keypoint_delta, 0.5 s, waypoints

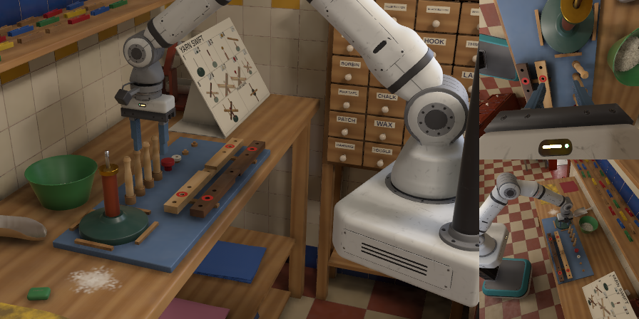R -204 574 1334, 0 100 0, -93 0 36, 54. Base. Camera 1539, 0 41 91, 100 1 0

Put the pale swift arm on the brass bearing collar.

R613565650501500501501500501 B500500500
